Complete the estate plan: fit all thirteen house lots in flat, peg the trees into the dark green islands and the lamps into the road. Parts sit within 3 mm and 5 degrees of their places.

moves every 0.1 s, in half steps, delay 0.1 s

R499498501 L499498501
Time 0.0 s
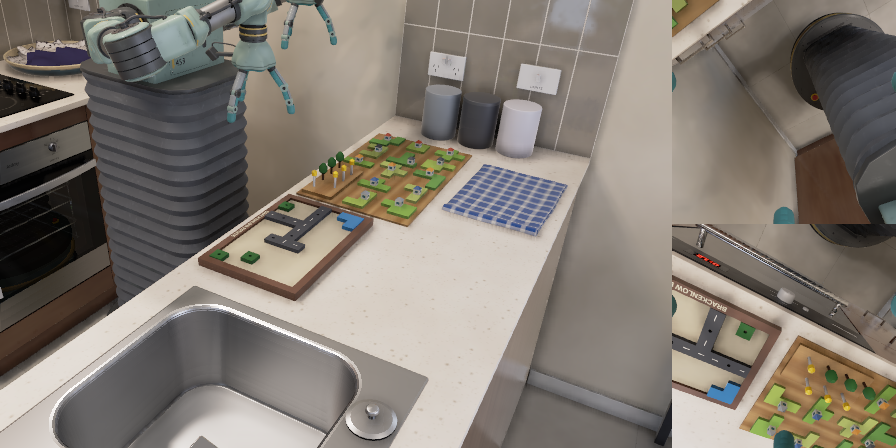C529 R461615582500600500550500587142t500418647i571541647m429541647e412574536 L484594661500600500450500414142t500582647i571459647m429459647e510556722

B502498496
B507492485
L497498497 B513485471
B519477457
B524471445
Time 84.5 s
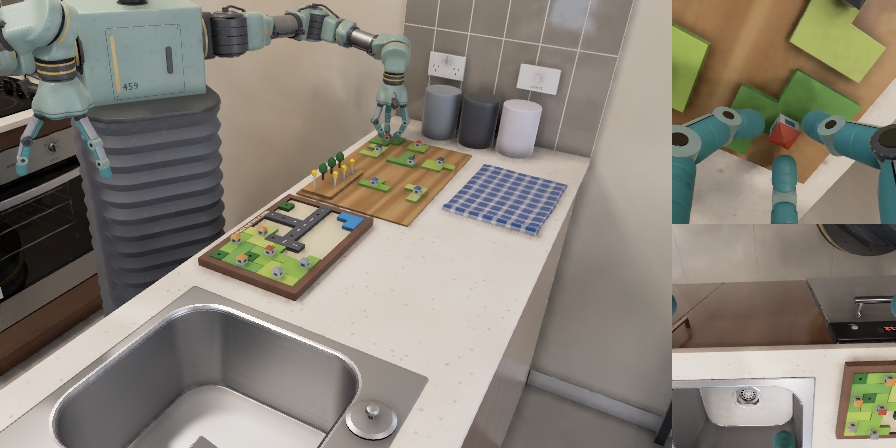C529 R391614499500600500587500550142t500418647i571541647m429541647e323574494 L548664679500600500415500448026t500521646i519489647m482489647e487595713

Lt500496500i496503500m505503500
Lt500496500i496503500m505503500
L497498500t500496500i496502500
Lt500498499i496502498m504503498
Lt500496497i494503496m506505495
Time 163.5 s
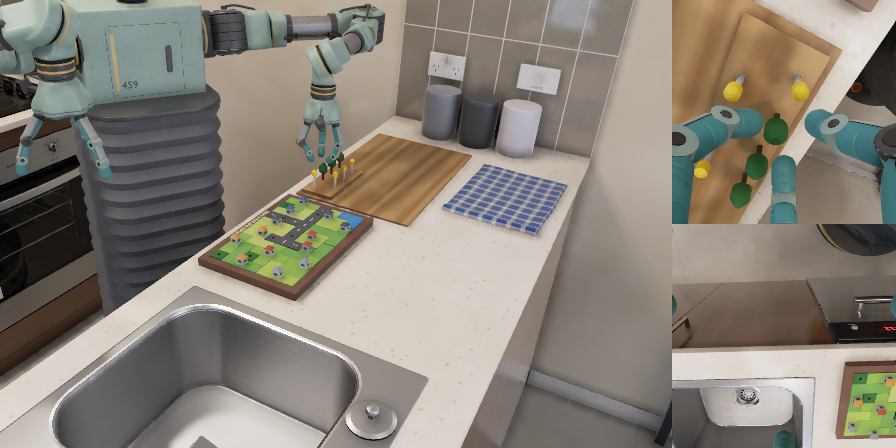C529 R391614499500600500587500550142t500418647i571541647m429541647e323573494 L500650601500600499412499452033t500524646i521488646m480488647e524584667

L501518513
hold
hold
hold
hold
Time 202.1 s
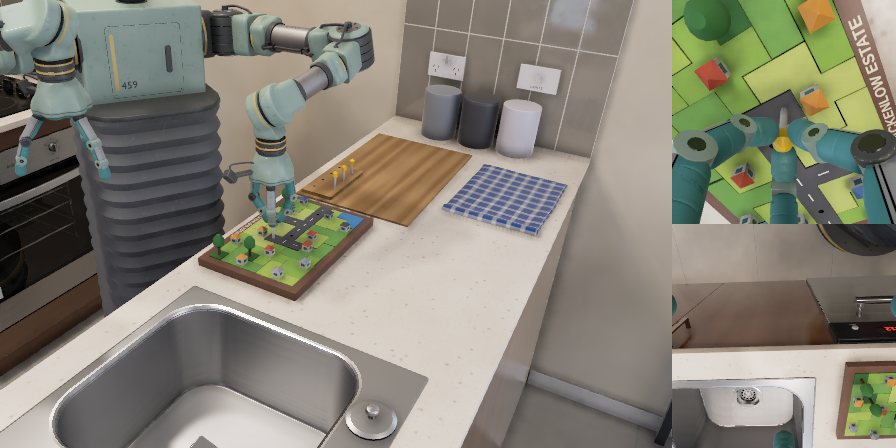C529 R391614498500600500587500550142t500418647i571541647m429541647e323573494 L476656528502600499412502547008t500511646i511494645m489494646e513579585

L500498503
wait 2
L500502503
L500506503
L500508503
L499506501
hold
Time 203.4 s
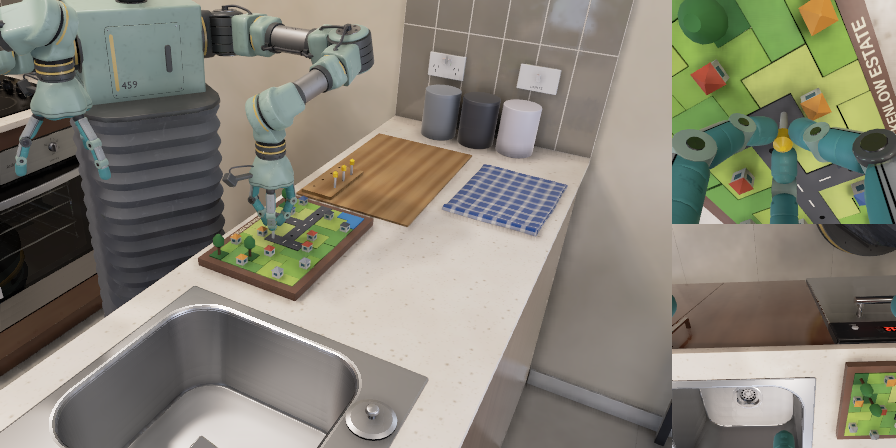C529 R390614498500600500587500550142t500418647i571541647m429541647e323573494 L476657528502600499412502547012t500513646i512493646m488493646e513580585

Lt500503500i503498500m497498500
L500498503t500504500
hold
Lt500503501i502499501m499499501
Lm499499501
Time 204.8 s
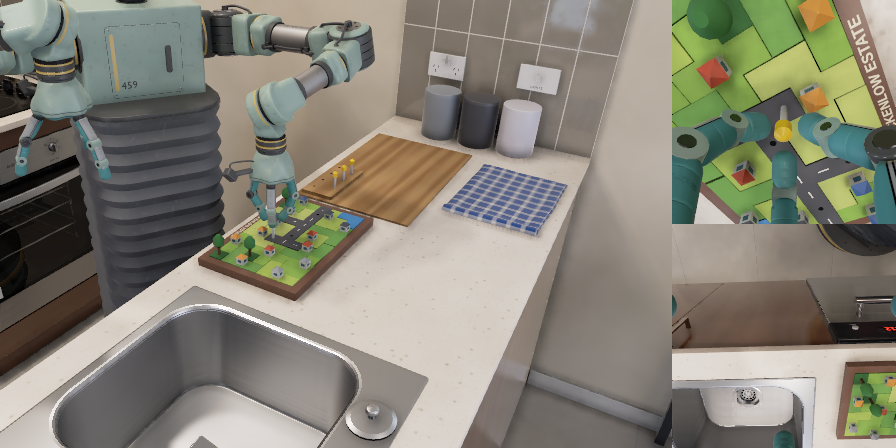C529 R391614498500600500587500550142t500418647i571541647m429541647e323573494 L477654528502600499412502547023t500519646i516491647m483491647e513578585

L523450555501498501500
L539458584501496501500
L553472614501494501500
L560480632501492501500
L564490639501492501500
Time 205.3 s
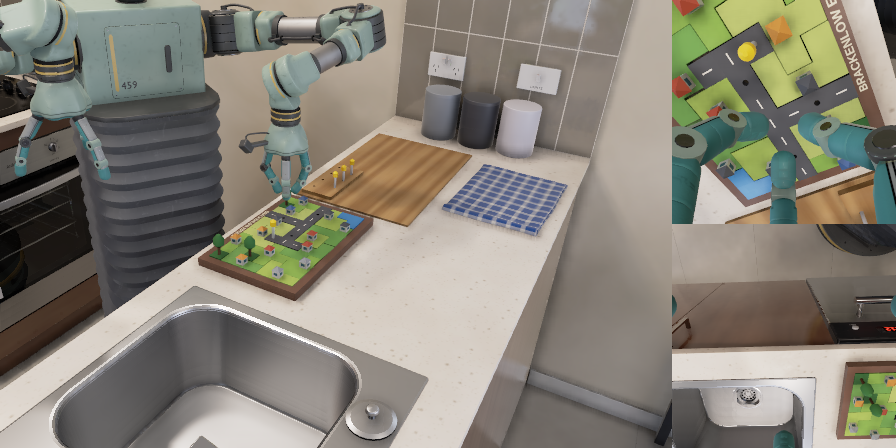C529 R390614498500600500587500550142t500418647i571541647m429541647e323573494 L485644546501600499410501544024t500519646i517490647m483490647e523572605

L564498642501492501500
L563506640500492500500
L562512639501492501500
L558516629501492501500
L553520617501494501500
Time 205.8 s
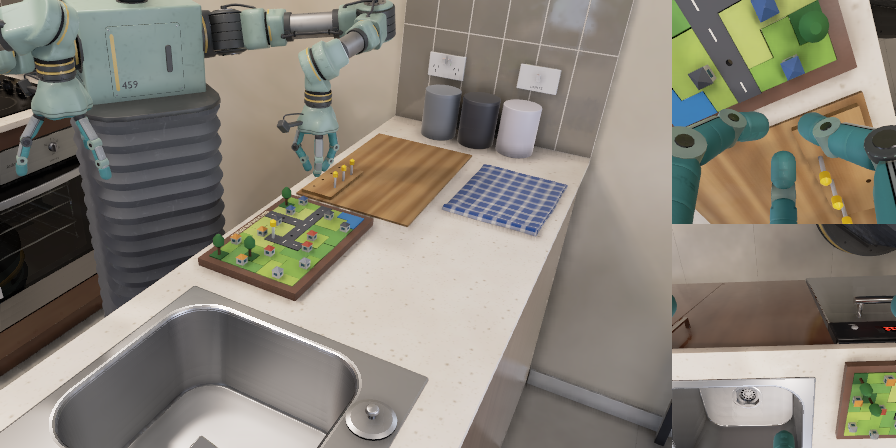C529 R391614499500600500587500550142t500418647i571541647m429541647e323573494 L500646576500600499408500538024t500519646i517490647m483490647e529576640

L544524598501494499500
L534526582
L524528559501496499500
L515528538
L506520519
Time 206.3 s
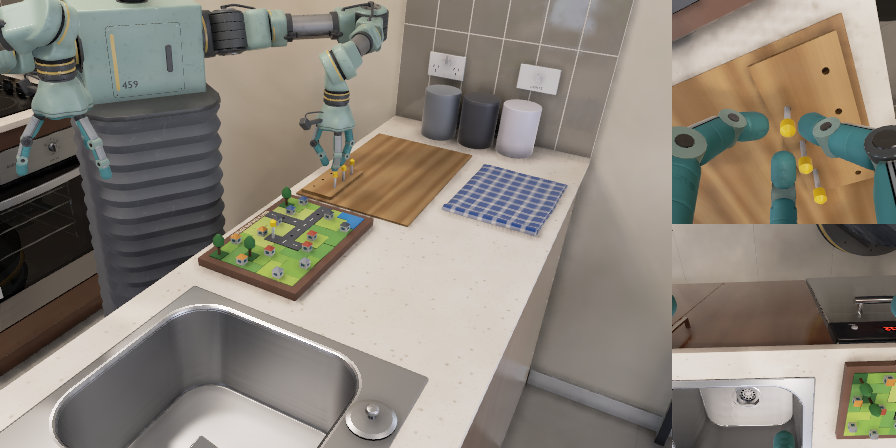C529 R391614499500600500587500550142t500418647i571541647m429541647e323573494 L508652593500600500406500535024t500519646i517490647m483490647e526582661

hold
hold
hold
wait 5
L499504501
L500512500
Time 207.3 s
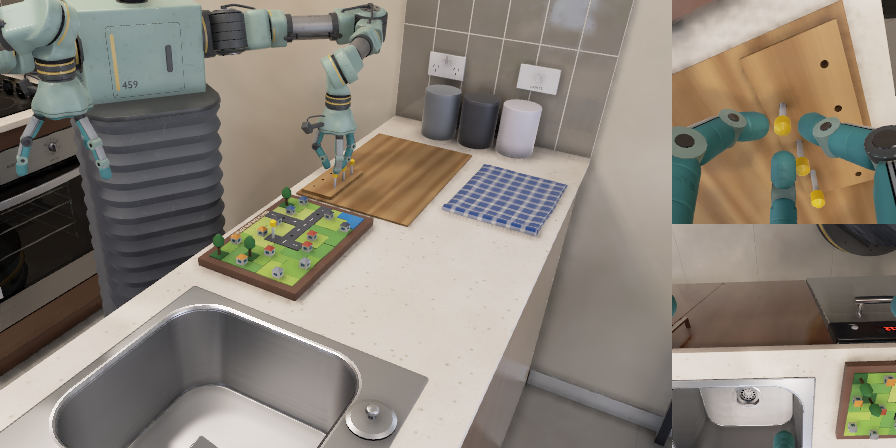C529 R391614499500600500587500550142t500418647i571541647m429541647e323573494 L508654594500600500406500535024t500519646i517490647m483490647e526583661

L501520501501500501500
L500520503t500496500i496502500m504503500
L499516501t500495500i496503500
L499510501i496503500m505503500
Lt500495500i496503500m505503500
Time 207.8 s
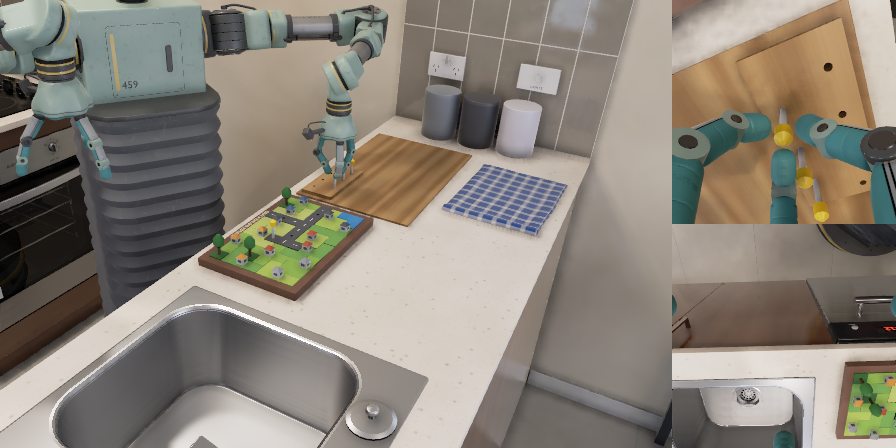C529 R391614499500600500587500550142t500418647i571541647m429541647e323573494 L509658594499600501406499535016t500516646i514492647m486492647e526584660

L499500501t500499500i499500500m501501500
Lt500496498i494503497m505503497
Lt500493497i491505495m509505495
Lt500493497i490506495m510505495
Lm509505495
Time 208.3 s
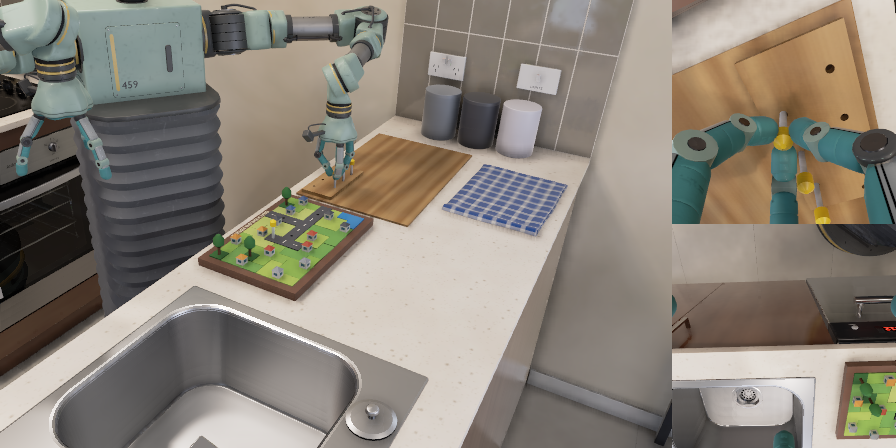C529 R391614499500600500587500550142t500418647i571541647m429541647e323573494 L509658594500600501406499535008t500512646i511494646m490494646e526584660

hold
Li492504495
hold
hold
L497480500
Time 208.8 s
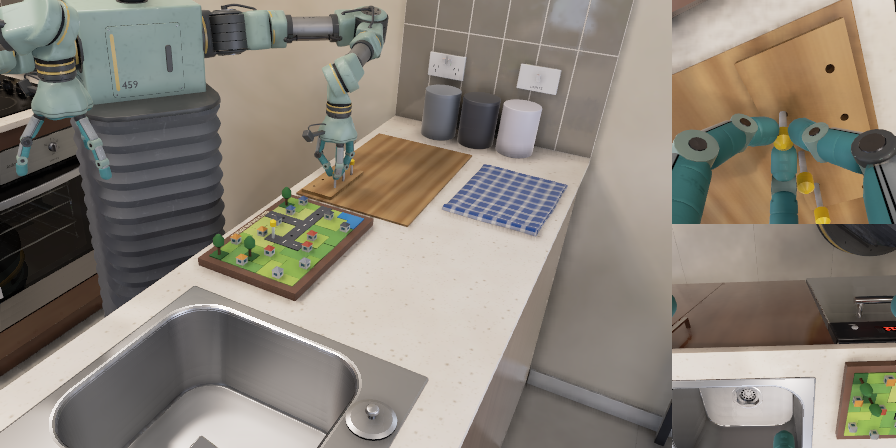C529 R391614499500600500587500550142t500418647i571541647m429541647e323573494 L509658594500600501406499535008t500512646i511494646m490494646e526584660

L496462496
L488450475
L478450449500504500500
L467456411500506500500e519462393
L457466382499508501500e515458359
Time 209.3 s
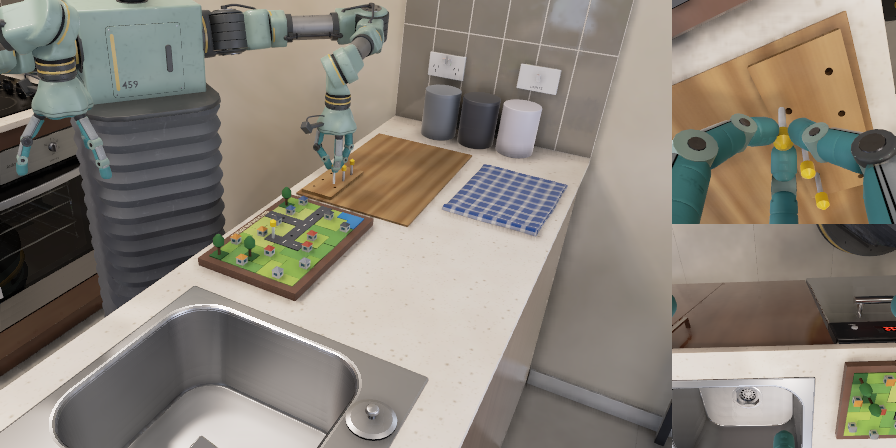C529 R391614499500600500587500550142t500418647i571541647m429541647e323573494 L507651589500600500407500536008t500512646i511494645m490494646e528580652

L448476360499508501500
L444486353499508501500
L443492352499508501500
L446500355499508501500
L448506366499508501500
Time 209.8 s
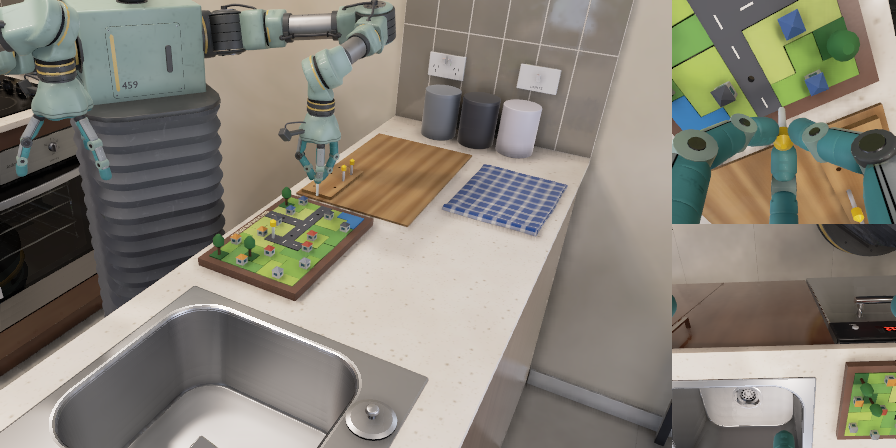C529 R391614498500600500587500550142t500418647i571541647m429541647e323573494 L496647557499600500409499541008t500512646i511494645m490494646e526574616

L455510379499508501500
L462516399
L470520419497506500500
L480524448
L489524470
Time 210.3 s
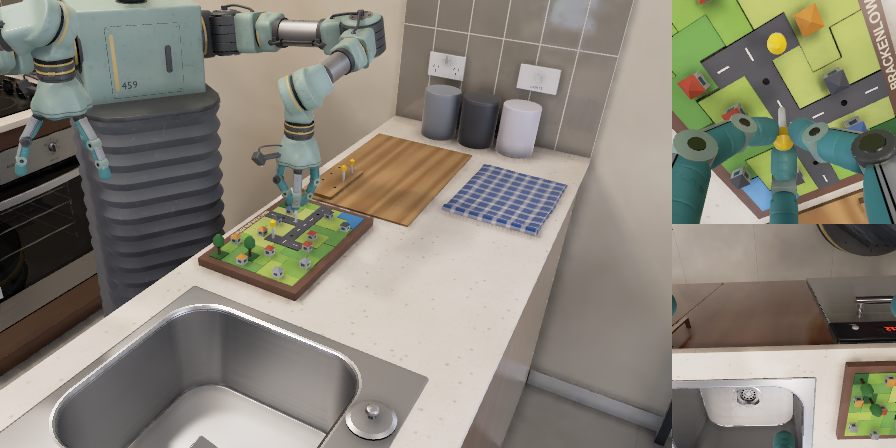C529 R391614498500600500587500550142t500418647i571541647m429541647e323573494 L487651533498600500411498546008t500512646i511494645m490494646e518576594

L495518488
hold
hold
hold
Lt500494497i492504497m507505496
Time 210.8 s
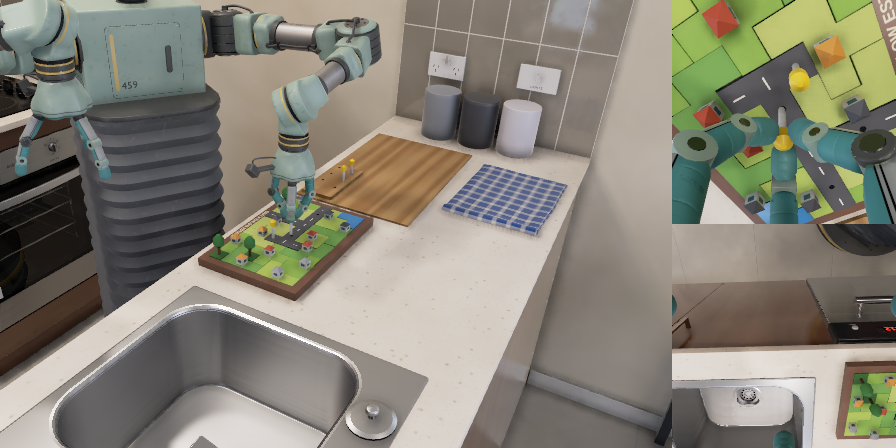C529 R391614499500600500587500550142t500418647i571541647m429541647e323573494 L486654530498600500412499547008t500512646i511494645m490494646e518578592

hold
hold
L503498503
hold
hold
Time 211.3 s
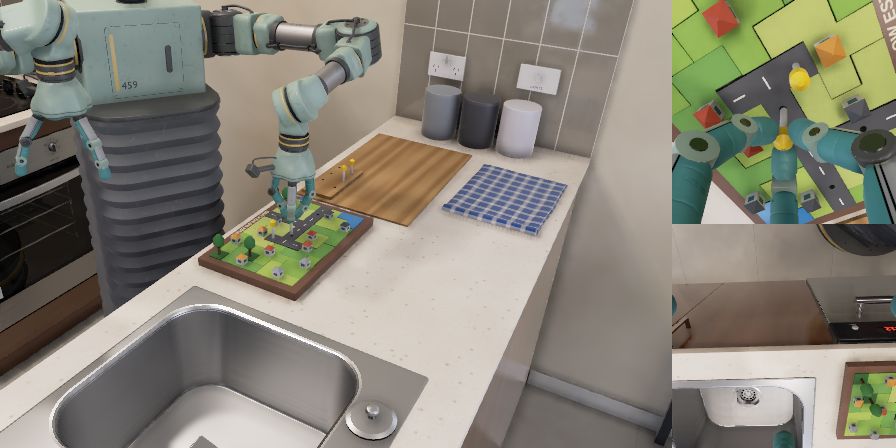C529 R391614498500600500587500550142t500418647i571541647m429541647e323573494 L486654530498600500412499547008t500512646i511494646m490494646e518578592

hold
L498500504499500501500
L498502504
L498502504497500500500
L500502503
L500504503
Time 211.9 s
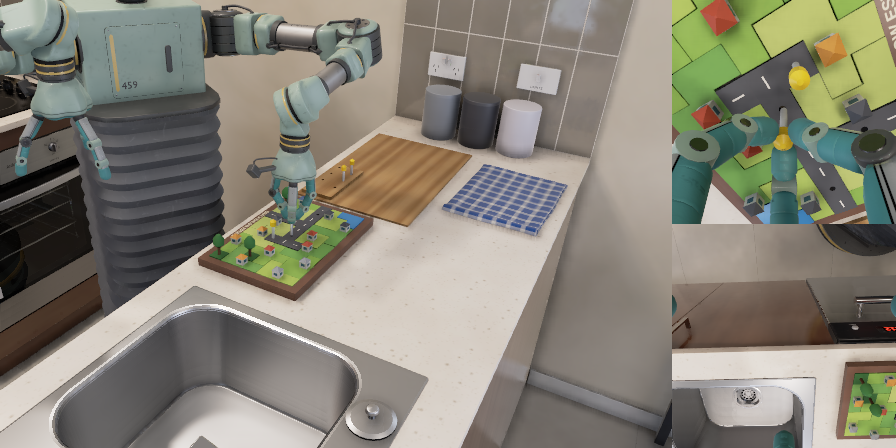C529 R391614499500600500587500550142t500418647i571541647m429541647e323573494 L486655531498600498411499547008t500512646i511494646m490494646e518579593

L499506501
hold
hold
L500498503
hold
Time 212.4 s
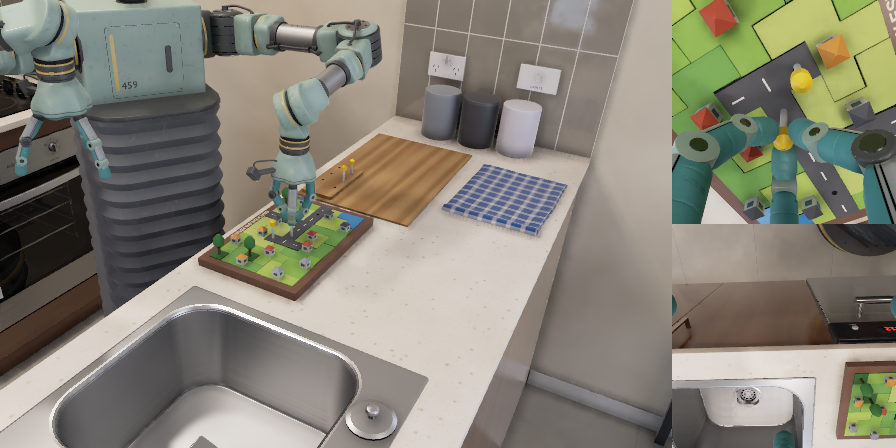C529 R391614498500600500587500550142t500418647i571541647m429541647e323573494 L486656531498600498412499547008t500512646i511494646m490494646e518579593

hold
L500500503
L500504503
L499506501
L499506501
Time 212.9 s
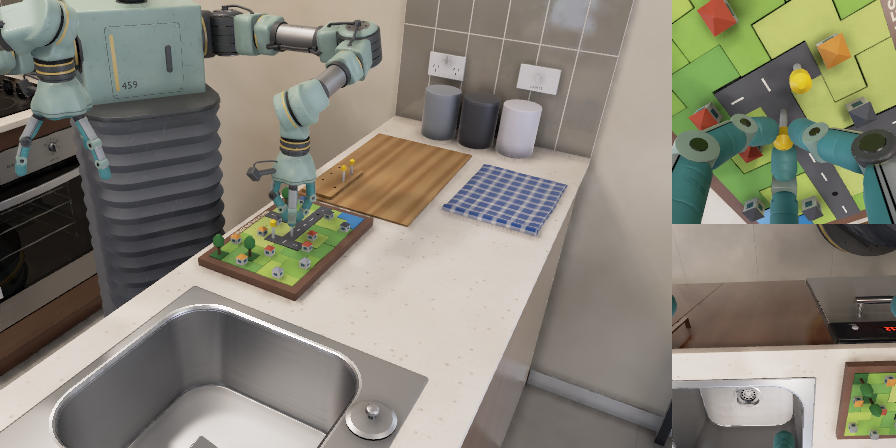C529 R391614499500600500587500550142t500418647i571541647m429541647e323573494 L486657531498600498412499547008t500512646i511494646m490494646e518580593

hold
Lt500495497i494503496m506504497
Lt500498499i498501499m502501499
Lt500501500i501500500m499500500
Lt500502500i502499500m498499500
Lt500503500i503498500m497498500
Lt500504500i504498500m496498500
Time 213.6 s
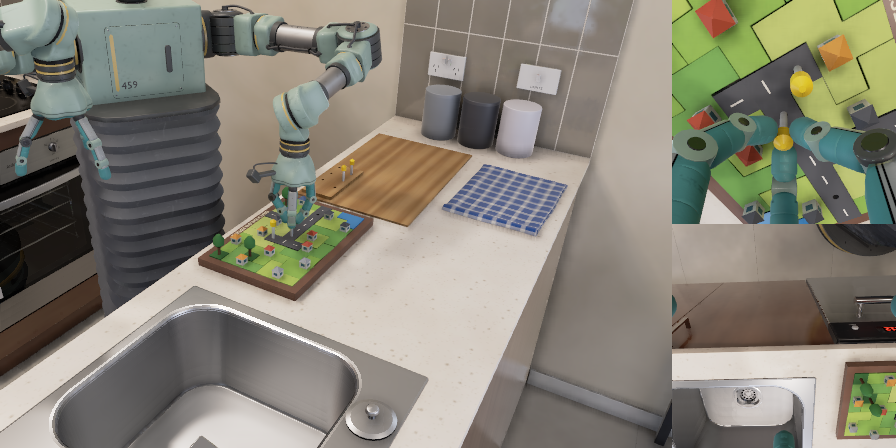C529 R391614499500600500587500550142t500418647i571541647m429541647e323573494 L486657531498600498412499547012t500514646i513493646m488493646e518580593

L500498503t500504500i504498500m496497500
Lt500503500
hold
Lt500501501
Lt500501501
Lm499500500
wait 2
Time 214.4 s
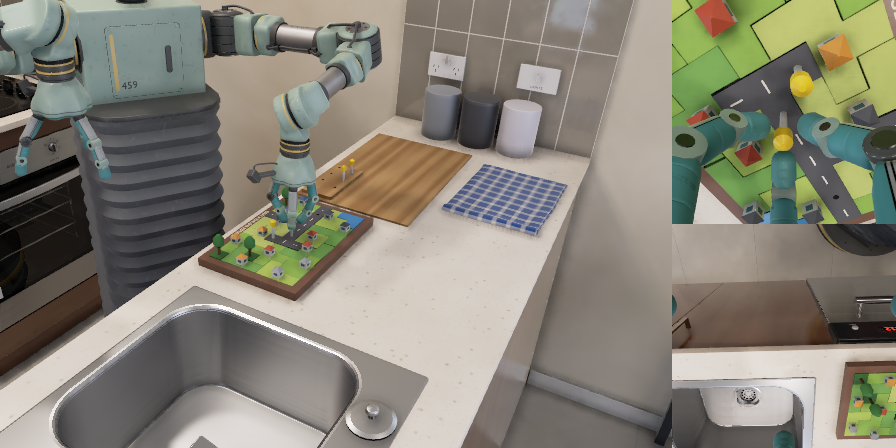C529 R391614498500600500587500550142t500418647i571541647m429541647e323573494 L486657531498600498412499547023t500519647i517491646m483490646e518580593

L500478503
L500460506
L503448519
L511450539500498500500t500501500
L525458572
L538466604500494500500
